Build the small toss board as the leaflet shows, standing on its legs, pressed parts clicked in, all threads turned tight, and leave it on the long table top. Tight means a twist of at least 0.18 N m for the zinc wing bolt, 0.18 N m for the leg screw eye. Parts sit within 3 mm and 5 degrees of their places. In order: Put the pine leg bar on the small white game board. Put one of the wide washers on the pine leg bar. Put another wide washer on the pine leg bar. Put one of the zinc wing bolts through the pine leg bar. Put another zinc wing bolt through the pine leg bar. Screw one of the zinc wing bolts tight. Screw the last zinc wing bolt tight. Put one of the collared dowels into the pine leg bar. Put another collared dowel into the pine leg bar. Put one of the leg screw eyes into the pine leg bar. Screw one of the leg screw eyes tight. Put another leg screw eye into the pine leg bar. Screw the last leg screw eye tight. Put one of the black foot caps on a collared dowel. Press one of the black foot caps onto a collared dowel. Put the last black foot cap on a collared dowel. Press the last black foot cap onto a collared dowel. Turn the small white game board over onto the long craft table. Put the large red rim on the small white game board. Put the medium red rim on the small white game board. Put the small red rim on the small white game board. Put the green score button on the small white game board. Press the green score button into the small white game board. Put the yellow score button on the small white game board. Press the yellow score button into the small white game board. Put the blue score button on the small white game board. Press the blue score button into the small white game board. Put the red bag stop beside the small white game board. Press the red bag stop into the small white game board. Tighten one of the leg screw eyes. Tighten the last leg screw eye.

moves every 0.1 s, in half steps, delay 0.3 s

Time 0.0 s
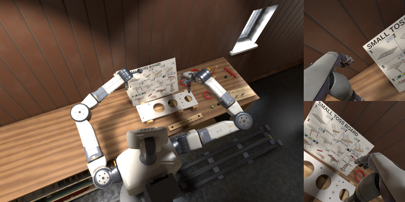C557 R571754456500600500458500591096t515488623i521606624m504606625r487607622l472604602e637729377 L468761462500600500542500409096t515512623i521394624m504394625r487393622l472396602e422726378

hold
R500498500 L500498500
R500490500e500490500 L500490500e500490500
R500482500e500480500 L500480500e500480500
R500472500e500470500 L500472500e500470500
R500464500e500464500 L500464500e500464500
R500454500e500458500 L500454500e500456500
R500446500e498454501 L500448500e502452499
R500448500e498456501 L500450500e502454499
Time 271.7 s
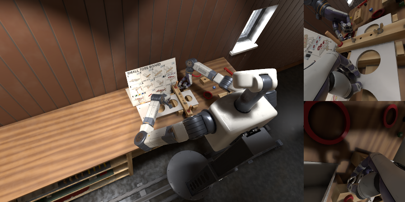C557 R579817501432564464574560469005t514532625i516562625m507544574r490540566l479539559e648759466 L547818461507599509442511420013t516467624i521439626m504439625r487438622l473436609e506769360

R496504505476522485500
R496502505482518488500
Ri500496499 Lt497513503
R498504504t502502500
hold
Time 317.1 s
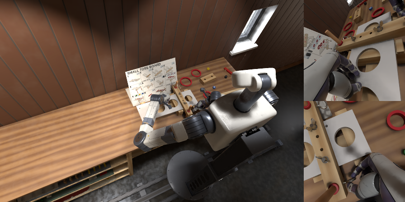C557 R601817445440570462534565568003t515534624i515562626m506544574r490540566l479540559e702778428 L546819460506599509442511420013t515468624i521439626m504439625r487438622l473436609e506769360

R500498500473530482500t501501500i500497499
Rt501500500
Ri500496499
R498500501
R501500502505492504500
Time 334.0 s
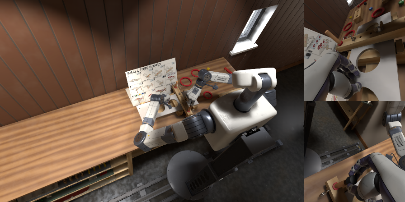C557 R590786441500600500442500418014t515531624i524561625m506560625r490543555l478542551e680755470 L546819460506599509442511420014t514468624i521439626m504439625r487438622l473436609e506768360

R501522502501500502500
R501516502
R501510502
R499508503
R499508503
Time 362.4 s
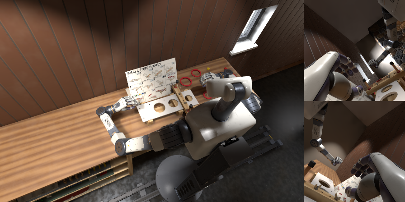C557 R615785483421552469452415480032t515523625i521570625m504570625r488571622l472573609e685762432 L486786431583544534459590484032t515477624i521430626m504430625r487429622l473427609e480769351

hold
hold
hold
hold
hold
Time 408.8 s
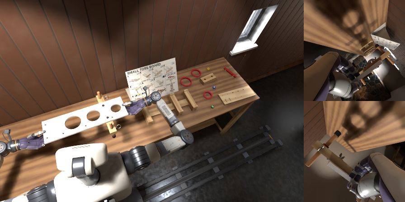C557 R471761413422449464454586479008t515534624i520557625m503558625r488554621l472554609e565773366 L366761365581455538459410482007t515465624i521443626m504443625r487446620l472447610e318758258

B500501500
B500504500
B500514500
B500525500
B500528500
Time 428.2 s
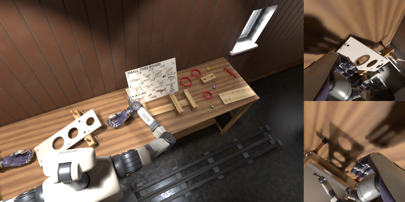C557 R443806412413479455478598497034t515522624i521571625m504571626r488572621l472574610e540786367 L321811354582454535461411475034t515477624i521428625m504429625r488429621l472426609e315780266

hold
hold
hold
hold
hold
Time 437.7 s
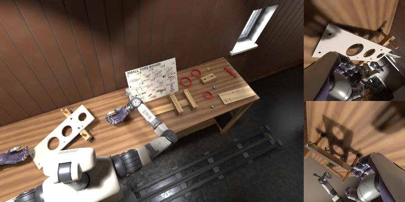C557 R443790412413479456479598497034t515522624i521571625m504571626r488572621l472574610e543782369 L321794354582454535461411474034t515477624i521428625m504428625r488429621l472426609e312774261

R498410501516494506500 L498498501582500544500t500496500i500505500m500505500r500505500l501505500
R497432499533490514500 L500504500587500548500t500496500r500505500
R497462499554484524500 L501506497586500551500t500498500i500501500m500499500
R499484498573478531500 L502506496588500550500t501494499i500503499m500502500
R499498496583474534500 L502504496588500550500t500499500i500501500m500500501e522536500
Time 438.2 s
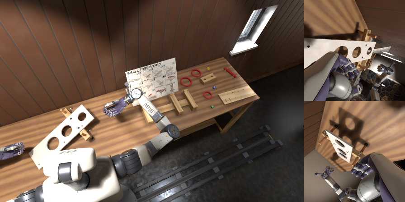C557 R443764412414481452476597504034t515522624i521571625m504571626r488572621l472574610e545773374 L322785353593466514484428433019t515471624i521437625m504437625r488436622l473435609e312772257

R498498497585474535500 L504504495587500548500t501491497i500505498m500503499
R498498497585476535500 L503504493588500550500t500501500i500499500m500501500
R498498494585476535500 L504506492588500550500
R499498491587474534500 L504506492588500550500e529542512
R500496493587474534500 L506506491587500548500e528538513
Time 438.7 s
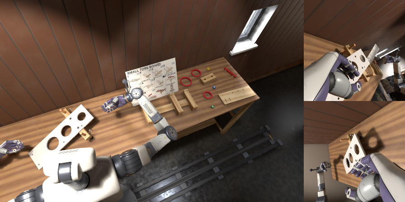C557 R443761410430501429447566553034t515522624i521571625m504571626r488572621l472574610e541777374 L323787352600505502502495400009t516464623i521441624m504439625r488438621l473436609e317781257

R500496493585474535500 L505506489584500550500
R501496490585474535500 L507506488573496552500
R501498487585474535500 L508504490539486556500
R503498486587474534500 L511504491503470558500
R502498484585476530500 L511500491474456558500
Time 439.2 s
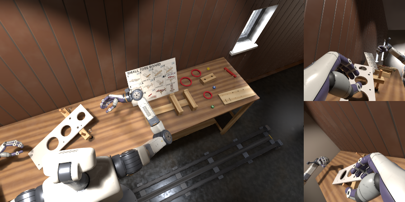C557 R443762408441539429423497563034t515522624i521571625m504571626r488572621l472574610e535787372 L323790350589541521488565425014t515468624i521438625m504439625r488438621l473436609e325792260

R502498484579480522500 L512500492459448558500
R500498486564494496500 L511502495455446556500
R499496488547512469500 L512508499459450554500
R497496488533528445500 L510528501470464539500
R492496488525538433500e540408553 L506554498482476524500
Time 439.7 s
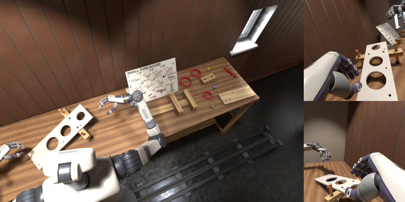C557 R443763406440568458420445524034t515522624i521571625m504571626r488572621l472574610e527794370 L324793348547582534482547414014t515468624i521438625m504439625r488438621l473436609e326785241

R490498488523544430500e509404568 L499580496492488510500
R488498489522544432500e474414577 L494594494498496504500
R491498494518536447500 L494596494
R495498496512524463500 L497590495
R499500498505512482500 L502574499
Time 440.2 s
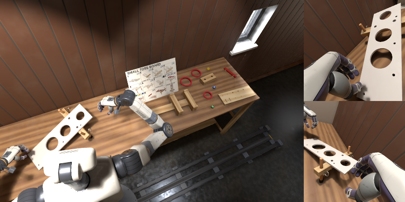C557 R443763404479598492409484538034t515522624i521571625m504571626r488572621l472574610e535777380 L325806347517595525495526404014t515468624i521438625m504439625r488438621l473436609e322770231

L503554505
L504538507
L503528505
R500500500 L503520505
L502514503
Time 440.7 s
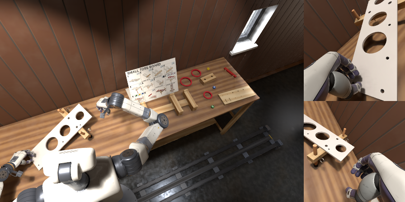C557 R443763404501600501414501551034t515522624i521571625m504571626r488572621l472574610e528767390 L324825347517595525495526404014t515468624i521438625m504439625r488438621l473436609e326778232

L502510503
L501508502
hold
hold
hold
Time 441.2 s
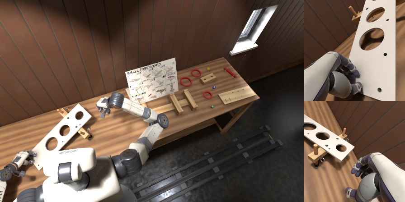C557 R443763404501600501414501551034t515522624i521571625m504571626r488572621l472574610e528767390 L325830348517595525495526404014t515468624i521438625m504439625r488438621l473436609e327781233

hold
hold
hold
hold
hold
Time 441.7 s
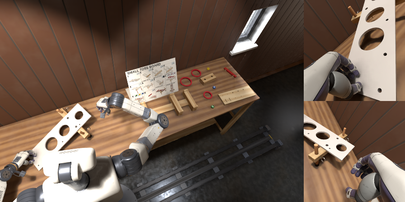C557 R443763404501600501414501551034t515522624i521571625m504571626r488572621l472574610e528767390 L325830348517595525495526404014t515468624i521438625m504439625r488438621l473436609e328781234

hold
hold
hold
hold
hold
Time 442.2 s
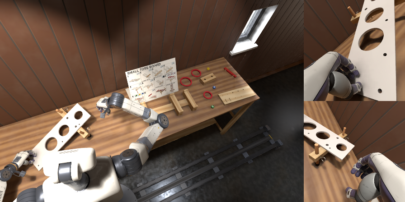C557 R443763404501600501414501551034t515522624i521571625m504571626r488572621l472574610e528767390 L325830348517595525495526404014t515468624i521438625m504439625r488438621l473436609e328781234

hold
hold
hold
hold
hold
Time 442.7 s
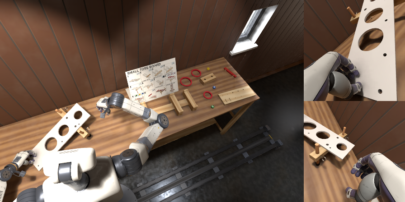C557 R443763404501600501414501551034t515522624i521571625m504571626r488572621l472574610e528767390 L325830348517595525495526404014t515468624i521438625m504439625r488438621l473436609e328781233

hold
hold
hold
hold
hold
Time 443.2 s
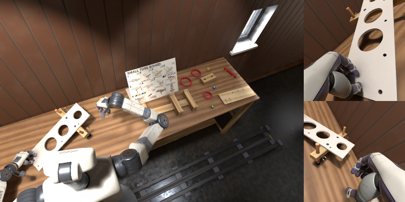C557 R443763404501600501414501551034t515522624i521571625m504571626r488572621l472574610e528767390 L325830348517595525495526404014t515468624i521438625m504439625r488438621l473436609e328781233

hold
hold
hold
L500502500
L501504502
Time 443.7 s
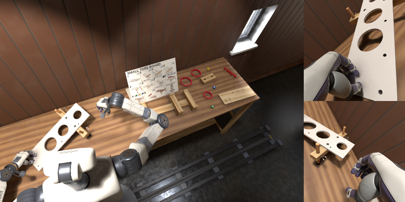C557 R443763404501600501414501551034t515522624i521571625m504571626r488572621l472574610e528767390 L325830348517595525495526404014t515468624i521438625m504439625r488438621l473436609e328781233

L501508502
L502512503
L504514502t499500501
hold
hold
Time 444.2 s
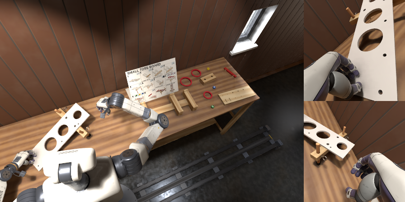C557 R444763403501600501414500551034t515522624i521571625m504571626r488572621l472574610e528767390 L325830349516595525495526404014t515468624i521438625m504439625r488438621l473436609e328781234

hold
L502516503
hold
L501516502
Rt500499501i500502501
Rt500492502i501511503m500506501r500495498l501499500
Rt500480502i502519503m501517502r500482487l503485495
Rt500472499i502528499m502528501r501470467l507469480
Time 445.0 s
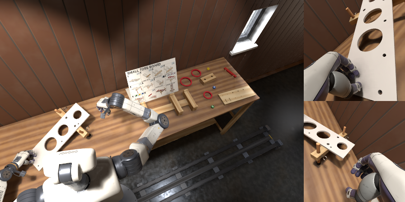C557 R444763403501600501414500551034t515522624i521571625m504571626r488572621l472574610e528767390 L325830349516595525495526404013t515467624i521438625m504439625r488438621l473436609e327781234

Rt500475497i502524497m502528499r502475454l506469462
Rr502489462l505483458
Rt500493498r500499479l501495474 Lt500502501
Rr500500493 Lt500502500
Rr500500498l500500498
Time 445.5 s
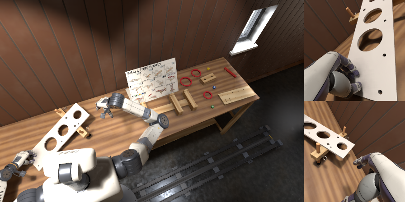C557 R444763403501600501414500551095t515492624i523603625m506602627r489540579l479540580e528767390 L325830349516595525495526404013t515467624i521438625m504439625r488438621l473436609e327781234

R493500500501496497500t500516501i500488500m500489499r500500499l500501497
R483500497501488497500
R466502489501474494500t500514501i500489500m500489500
R446502480501458490500t500512500i500489500m500488500
R434502476501448487500t500513500i500487500m500488500e438476534 Lt500502501
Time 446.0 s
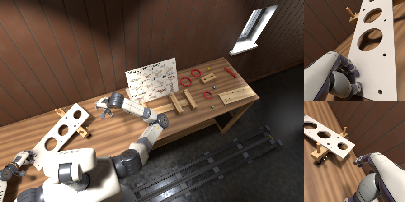C557 R443763403502600501413501549086t515497624i523597626m506600625r490540567l479539561e527767390 L325830349516596525495526404014t515467624i521438625m504439625r488438621l473436609e327781234

R430502474503446486500t500513500i500488500m500488500e436470533
R434502472503444486500t500510500i500488500m500488500e428478529
R434502472501444487500t500502500i500495500m500489500e427474527 Lt499502501
R432504473501444487500t500502500i500495500m500495500e427464524
R432504473501444487500i500498500
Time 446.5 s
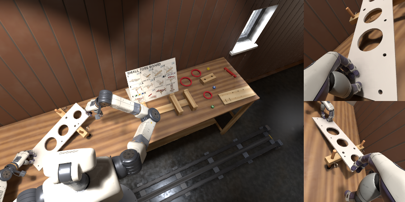C557 R429763397511599505401510511048t515517625i523579625m506582625r490540566l479539560e514763397 L325830349516596525495526404014t515467624i521438625m504439625r488438621l473436609e327781234

R432504473501444487500t501510498i500494499m500497499r500500498l500500498e418472514
R435506474501446487500t500504499i500498499r500500499l500500499e423464510 Lt499503501
R441520476501452487500t501513498i500494499m500492499r500500498l500500498e434476505
R452544482501460490500t500496501i500503501m500501501r500500501l501500501
R461564485500468493500t500495501
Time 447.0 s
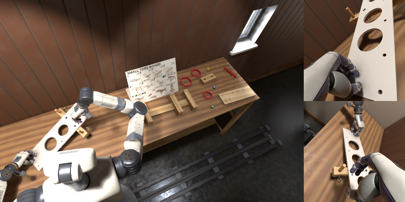C557 R413764390518597514410522462032t515524624i523570625m506573625r490540565l478539559e494756403 L325830349516596525495526404014t515467624i521438625m504439625r488438621l473436609e327781234

R469578489499474496500
R470586491499476496500
R472586490501476494500
R475574490501478494500 Lt499503501
R481554493501484497500
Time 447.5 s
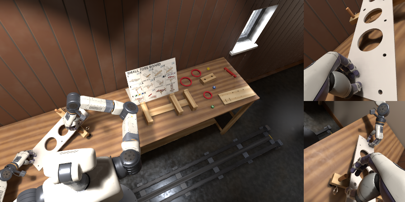C557 R402778385520596521428529436035t515522624i523572626m506572625r490540566l479539560e481757402 L325830349516595525495526404014t515467624i521438625m504439625r488438621l473436609e327781234

R489532498
R496514501500498500500
Lt498504501
R498502504
hold
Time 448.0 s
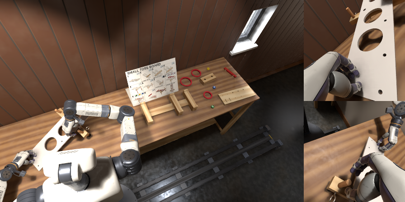C557 R398792383520595524439531427036t515521624i523572626m506573625r490540566l479539560e476764399 L325830349516595525495526404013t515467624i521438625m504439625r488438621l473436609e327781234

hold
R501508504
R502516506
R504526509
R503532512
R503530512
R503522508 Lt498505501
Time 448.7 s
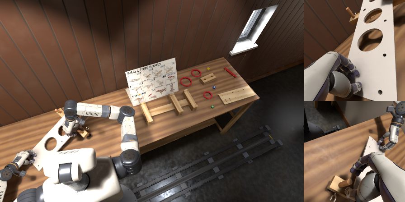C557 R398793384520595524439531427036t515521624i523572626m506573625r490540566l479539560e477765399 L325830349516595525495526404014t515467624i521438625m504439625r488438621l473436609e327781234

R501510504
hold
hold
Rt500506500i500494500m500495500
hold
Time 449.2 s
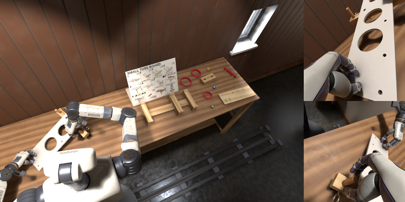C557 R399799386520595524439531427036t515521624i523572626m506573625r490540566l479539560e479768399 L325830349516595525495526404014t515467624i521438625m504439625r488438621l473436609e327781234

Ri500494500m500495500
Rt500504500i500494500m500495500
Rt500504500i500494500m500495500 Lt499505501
Rt500504500i500494500m500495500
Rt500504500i500494500m500494500
Rt500504500i500494500m500495500
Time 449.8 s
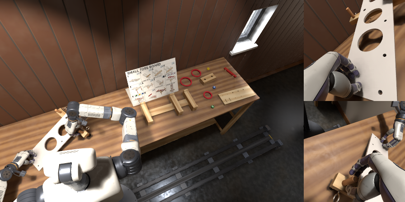C557 R399799386520595524439531427023t515527624i523565626m506566626r490540566l479539560e479768399 L325830349516595525495526404014t515468624i521438625m504439625r488438621l473436609e327782234

Rt500504500m500494500
Rt500504500i500499499m500494500
Rt500503499i499496499m500498499 Lt498505501
Rt500508497i499493497m500497497r500500498l500500498
Rt500510497i499492498m500496497r500500497
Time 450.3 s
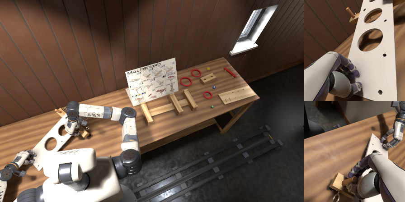C557 R399799386520595524439531427010t515533625i524558626m506559626r490540566l479539560e479768399 L325830349516595525495526404014t515467624i521438625m504439625r488438621l473436609e327782234

Rl501500497
Rt501509497r500500497
Rr500500497l501501497
hold
Rr500500497l500500498
Rl500500498
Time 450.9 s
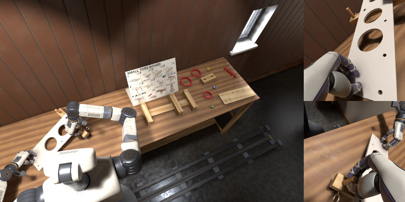C557 R399799386520595524439531427007t515534624i525556626m506558625r490540563l479539557e479768399 L325830349516595525495526404014t515468624i521438625m504439625r488438621l473436609e327782234

Rr500501497l500500498
Lt498506501
R498502504r500501498l500501498
R496502505
hold
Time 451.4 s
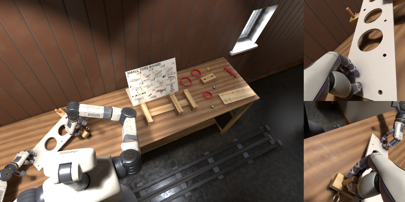C557 R399799386520595524439531427007t515534624i525556626m506558625r490540558l479540553e479768399 L325830349516595525495526404014t515468624i521438625m504439625r488438621l473436609e327782234

R497502502r500501499l500501499
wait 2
Rr499502499
L500514500
R502502499500502500500 L503512501500502500500
R507502496500504500500 L505510504500504500500
R518502488500508500500 L508510509500510500500
R526502481500512500500 L513510513500514500500
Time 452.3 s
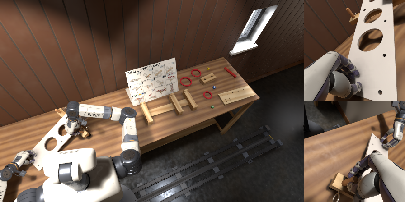C557 R399799386520595524439531427007t515534624i525556626m506558625r490543556l478542551e479768399 L325830349516595525495526404014t515468624i521438625m504439625r488438621l473436609e327782234

R531502477499514498500 L514510514500514500500
R531500477499516498500t503511497i498493497m500494497 L515510516500514500500t499503501
R529500476500516500500t502509497m500495497 L515512516500516500500t500502501
R528500477500516500500t502511497m500494497 L515512516500516500500
R527502475500516500500t502512496i498492497 L515512516500516500500t499501500
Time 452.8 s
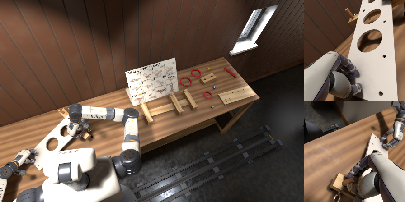C557 R403799382522595522433531433007t515534624i525556626m506558625r490543555l478542551e484769398 L327829351518595524487526404016t514470625i521438625m504439625r488438621l473436609e326782237

R526502473500516500500t502511497 L517512518500516500500t498500500
R524500475500516500500t502508498i498494498m500495498 L517512518500516500500
R523500473499516498500 L517512518500516500500t498499500
R521502474499514498500 L517512518500516500500t498498499
R520502475500514500500t503509497 L517512518501516497500t498498499
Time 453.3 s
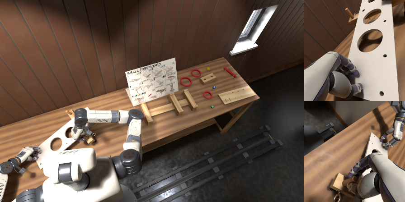C557 R411799375524595519424531443007t515535624i525556626m506558625r490543555l478542551e491772398 L331829355521596520474526407017t515471625i521438625m504439625r488438621l473436609e324784243

R518500473500516500500 L517512518501516497500t498497499
R518500473500516500500 L517512518502516499500
R516502473500516500500 L517510518500516500500t498497500
R512500475500514500500 L515510516500516500500t498497500
R508500480500510500500 L513510513502512499500
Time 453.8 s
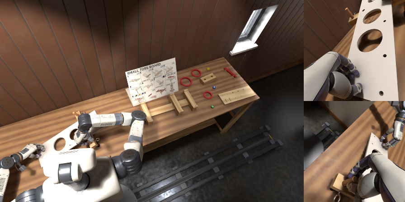C557 R416799368527595516417531454008t516534624i524556626m507558625r490543555l478542551e495773397 L335830358524596517461525411016t515470624i521438625m504439625r488438621l473436609e324787250

R506502487499508498500 L509510511502508499500
L506510506t499498500
hold
R498500501 Lt499497499
hold
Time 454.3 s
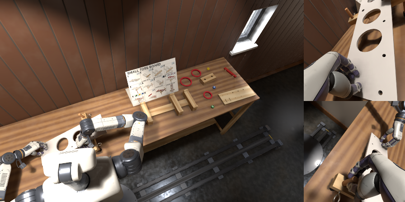C557 R420799362529595513412532464008t516534624i524556626m507557625r490543555l478542551e496775396 L337830361526596514451525416015t514468625i521438625m504439625r488438621l473436609e323789256

Lt500497499
hold
L504510502
Rt502509498i499495498m499497499
Rt501504499i499498499m500499499
Rt500499500i500501500m500501500
Rt500497500i500503500m501503500
Rt500496500i500505500m500505500
Rt500488500i500516500m500513500r500498504l500499503 Lt501497500
Rt500489500i500514500 Lt501498500
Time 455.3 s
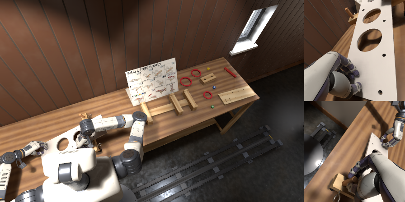C557 R420799361529595513412532464009t516532624i524556626m506558625r490543555l478542551e496775396 L338830362525596514451525417014t514468624i521438625m504439625r488438621l473436609e324789256

Rt500494500i500509500r500498507l501498506
Rt499500500r500500504l501499503
Rt500502500r500500504l500500503 Lt500500501
Rl500500502 Lt500501501
Rr500500502
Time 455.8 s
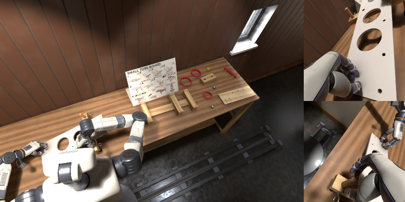C557 R420799361529595513412532464035t515520624i524571626m507571625r490541560l478540554e496775396 L338830362526596514451526417012t515466624i521438625m504439625r488438621l473436609e324790256

Rr500500502 Lt501502500
Rl501500501
Rr500499501 Lt501503500
Rr500499501
Rl500499501
Lt500503501
R500500500 Lt500504501
hold
R500498500
R496488501
R492476498 Lt501504501
